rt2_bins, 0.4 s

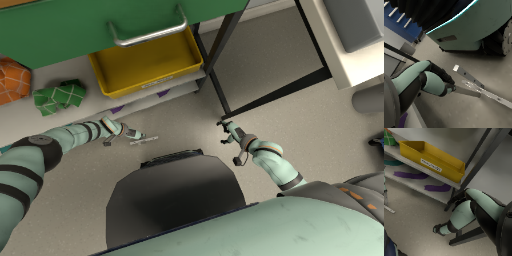R 296 -218 423, 0 34 -94, 100 1 0, 40, tips 12 3 104, 12 76 105, 5 37 62. L 375 149 169, 0 0 -100, 42 91 0, 1, tips 13 -33 104, 17 -43 104, 3 -51 106. Base. Head -15 55. Camera 308 -19 1010, 5 -15 -99, -22 -97 13

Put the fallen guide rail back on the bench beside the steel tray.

0 128 128 128 128 128 128 128 128 128 128 128 128 128 128 128 128 127 128 125 128 128 128 255 128 128 128 128 128 128 128 128 128 128 128 128 128 128
